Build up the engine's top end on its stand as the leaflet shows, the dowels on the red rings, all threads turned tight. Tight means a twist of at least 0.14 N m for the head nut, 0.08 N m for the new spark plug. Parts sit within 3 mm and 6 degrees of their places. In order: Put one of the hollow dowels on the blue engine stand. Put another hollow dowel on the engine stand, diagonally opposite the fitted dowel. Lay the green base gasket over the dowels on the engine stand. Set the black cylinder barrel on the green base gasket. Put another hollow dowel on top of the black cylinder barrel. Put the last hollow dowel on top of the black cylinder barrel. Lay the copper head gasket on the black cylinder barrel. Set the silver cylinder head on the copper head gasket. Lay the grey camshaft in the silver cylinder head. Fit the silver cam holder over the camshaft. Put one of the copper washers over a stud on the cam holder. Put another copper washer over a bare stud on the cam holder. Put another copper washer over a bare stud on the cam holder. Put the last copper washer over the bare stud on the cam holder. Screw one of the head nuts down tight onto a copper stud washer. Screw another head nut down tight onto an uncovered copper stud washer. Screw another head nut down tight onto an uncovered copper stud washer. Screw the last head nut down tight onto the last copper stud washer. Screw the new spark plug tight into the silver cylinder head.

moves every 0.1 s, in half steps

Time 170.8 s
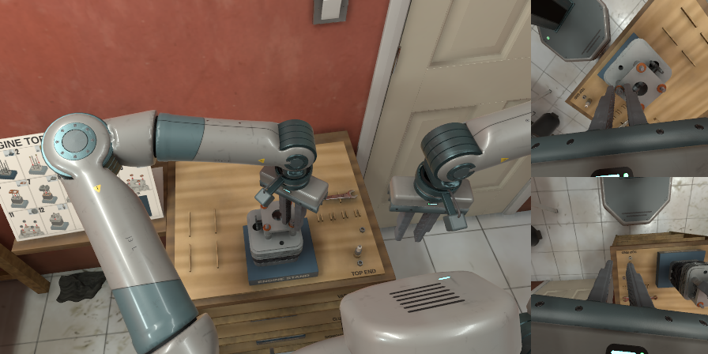C553 R561686348500600500400500509027e643595350 L504699364500600500410500544020e421618351

L500498497502348501500
L500498497500348500500e515450479
L498498499500348500500
L498498499500348500500
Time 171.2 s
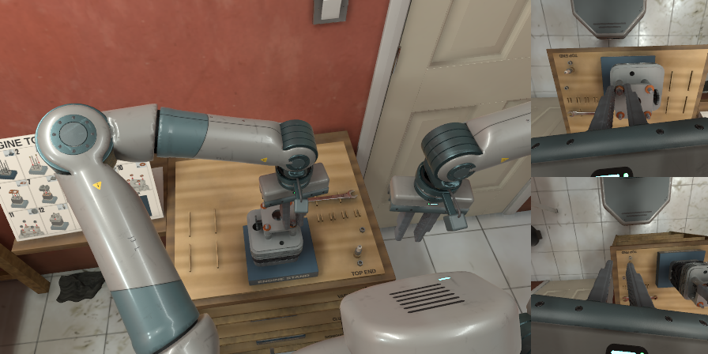C553 R561686348500600500400500509027e643596350 L504699364500600500403500476020e424610348

L498498499500348500500
L500498497500356500500e523448475
L500498497500392500500
hold
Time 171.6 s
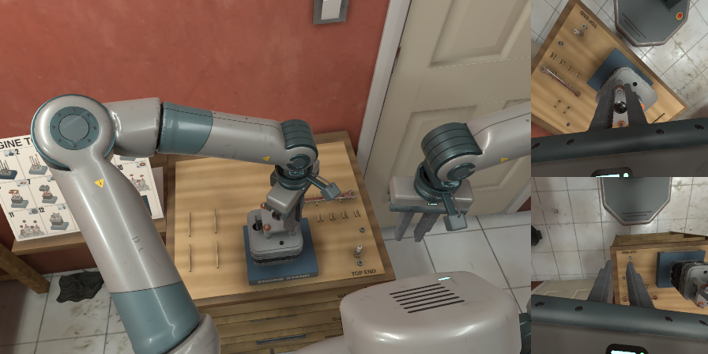C553 R561686348500600500400500509027e643596350 L504699364500600500446500416020e427602344

hold
L498498499500490500480
hold
hold
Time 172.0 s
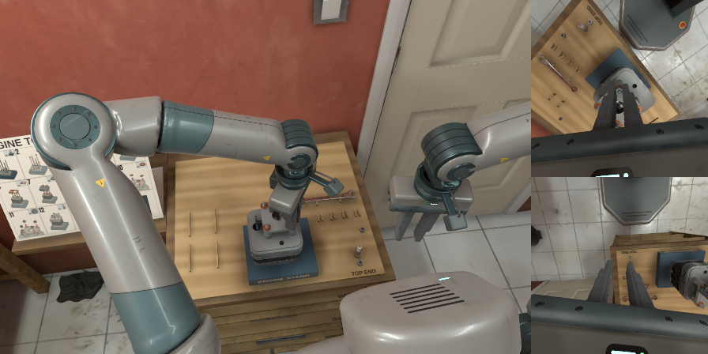C553 R561686348500600500400500509027e643596350 L504699364500600500457500410012e427601343

hold
L500498497502508501500
L500498497502546501500
L500498497500590500500
L500498497500626500500
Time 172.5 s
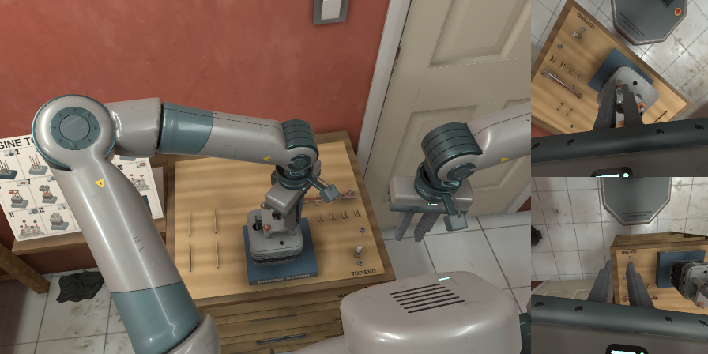C553 R561686348500600500400500509027e643596350 L504699364500600500435500424012e427603344

L500498497500644500500
L500498497500650500500e478556526
L500498497500654500500
L500498497500654500500
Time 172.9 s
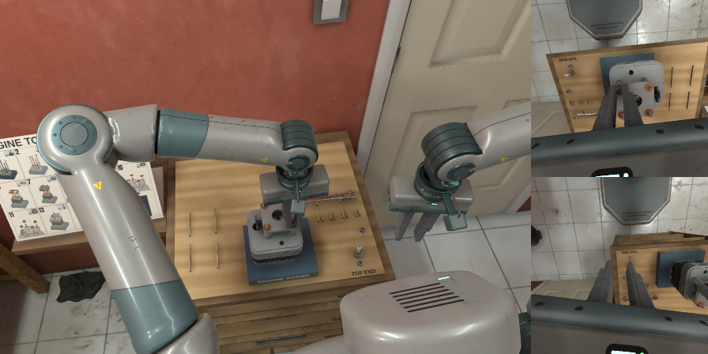C553 R561686348500600500400500509027e643596350 L504699364500600500400500493012e423611348

L500498497500654500500e485552521
L500498497500654500500
L500498497500654500500
L500498497498654499500e489550519
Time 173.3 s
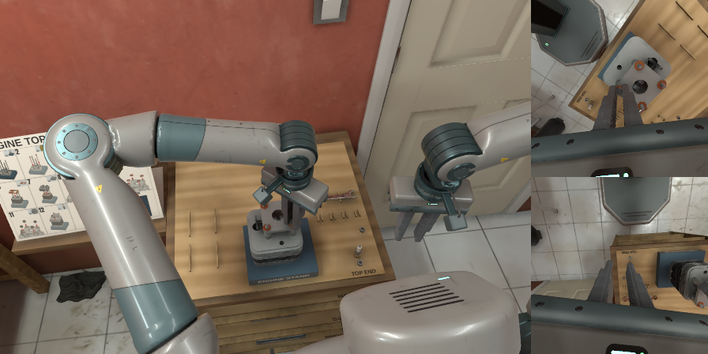C553 R561686348500600500400500509027e643596350 L504699364500600500426500568012e421619352

L500498497498654499500
L500498497498656499500
L500498497500656500500e494548516
L500498497500656500500
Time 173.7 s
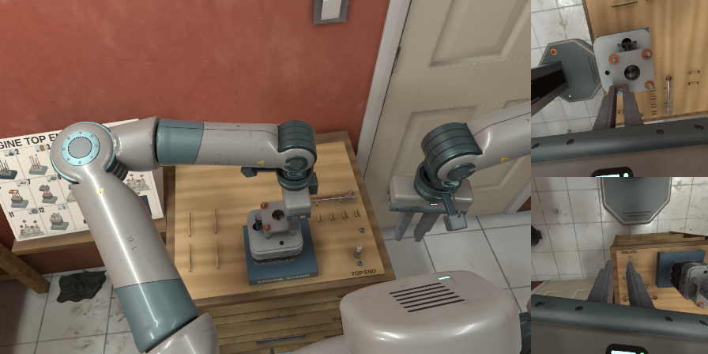C553 R561686348500600500400500509027e643595350 L504699364500600500500500600012e420626354

L500498497500654500500
L500498497499654502500e500542516
L500498497499654502500
L500498497499654502500
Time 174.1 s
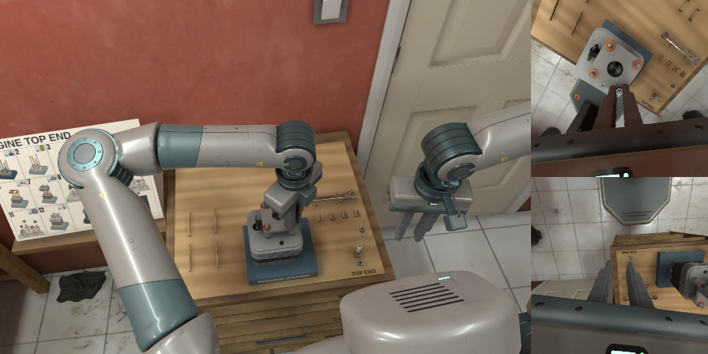C553 R561686348500600500400500509027e643596350 L504699364500600500572500569012e420633356

L500498497500654500500e503540513
L500498497500656500500
L500498497500648500500
L498498499500610500500
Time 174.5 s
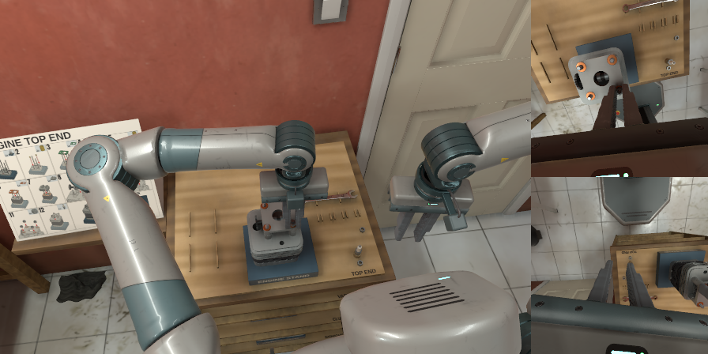C553 R561686348500600500400500509027e643596350 L504700364500600500600500497012e420639358

L498498499500566500500
hold
hold
hold
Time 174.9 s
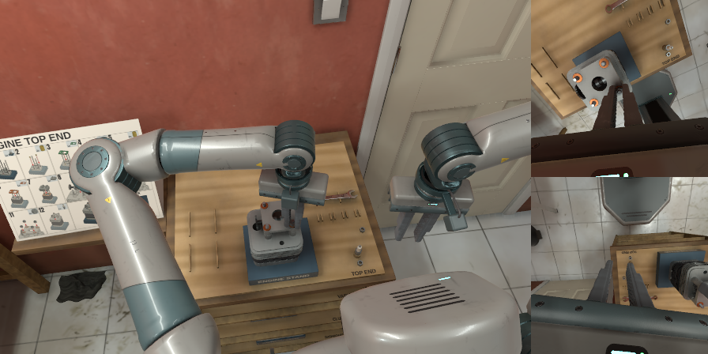C553 R561686348500600500400500509027e643596350 L504700364500600500598500478012e420642359

hold
R498512509500482500500 L500498497500504500510
R495528519500462500500
R492554538500434500500e494556555
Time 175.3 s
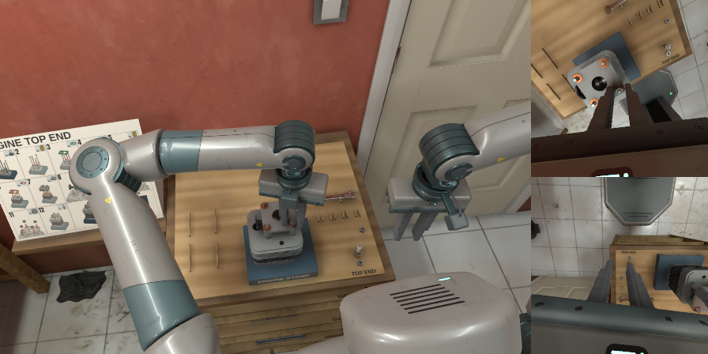C553 R561689349500600500400500498027e643597351 L504699364500600500597500477022e420642359

R489574551500410500500e489574569 L498496499
R487590562500390500500e487590578 L496478499
R486598567500380500500e486602579 L487458503500496500500
R486602569502374501500e488606573 L460446514500486500500
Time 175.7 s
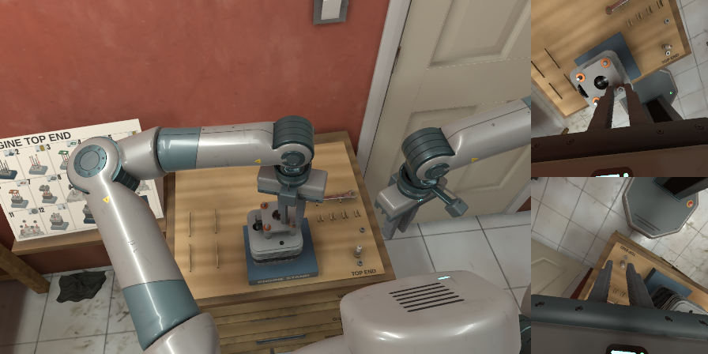C553 R559702359500600499417500445027e641609362 L503696364500600500597500477022e419640358

R485602571502372501500e487606565 L429446526502474501500
R485602571502372501500e485602558 L397456536500462500500e418486439
R482602571502372501500e483598551 L378468544500456500500e409496432
R484602572502372501500e481594547 L369476547500452500500e408504426
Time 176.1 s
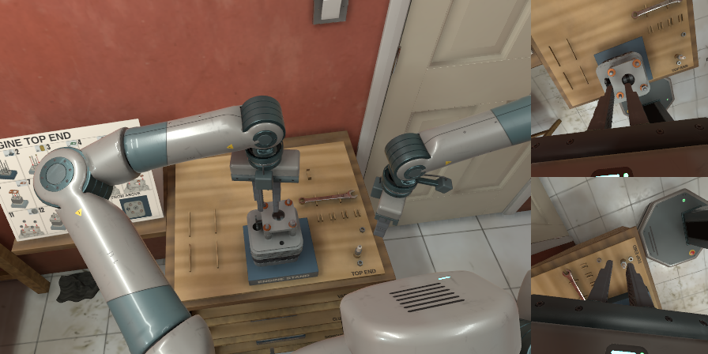C553 R557718370500600499470499405027e638625372 L488690370500600500600500496022e409637351

R485602571502372501500e481590541 L365480549500452500500e415508427
R486602569502374501500e478584536 L365482549502452501500
R487598565502378501500 L365482549502452501500
R489582556503396500500 L365482549500450503500
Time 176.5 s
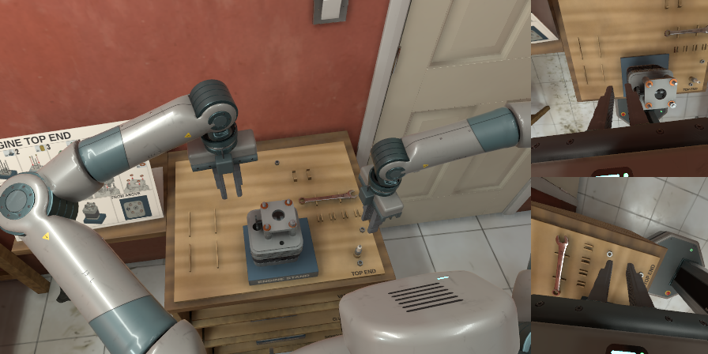C553 R554734381500600499534499406027e635638378 L467687378501600500598499522022e396639339

R491564545503418500500 L365480549500450503500
R495540527502448501500 L367480550499450502500e455490442
R498520514502472501500 L367480550502452501500e461484444
L368482549502452501500e467484449
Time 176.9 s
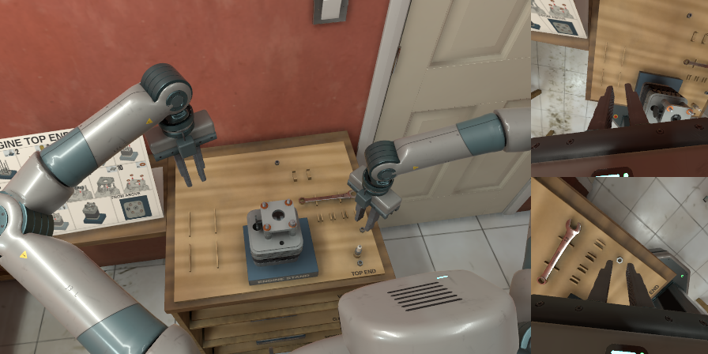C553 R553740386500600499560500420027e633644380 L447684386501600499589500546022e388638330

L375484547502454501500
R501500498 L400500536502464501500
L429516526502474501500
L460520514
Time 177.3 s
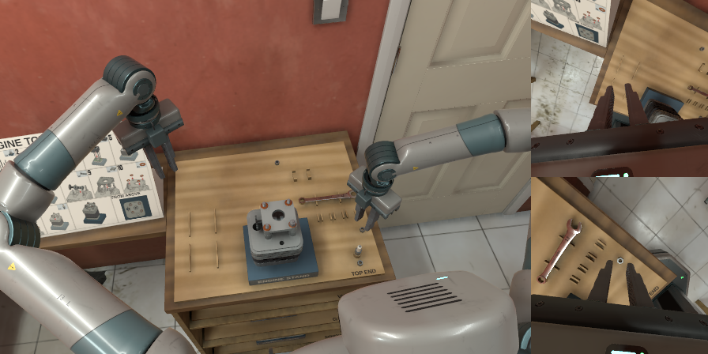C553 R553741386500600500560500420027e633645380 L431685391501600500578500562022e385639324

hold
hold
hold
hold
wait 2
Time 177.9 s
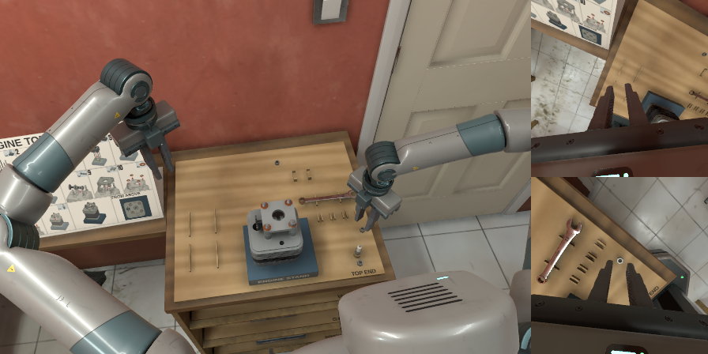C553 R553741386500600500560500420027e633645380 L430686392500600500577500564022e384640323

L504498498
R503498500 L507498498
hold
hold
hold
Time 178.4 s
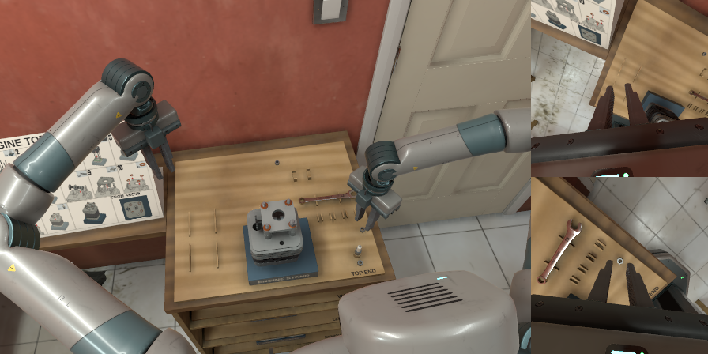C553 R553741386500600500560500420027e633645380 L430686392500600500577500564022e384640324

hold
R503512497
R504528498
R505546497500498500500
R504554498
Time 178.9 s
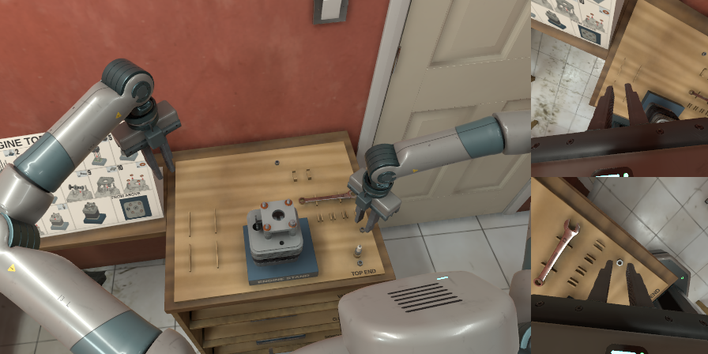C553 R554744386500600500560500420027e633647380 L430686392500600500577500564022e384640324

R504548498e488528508
R503536497
R501520498
hold
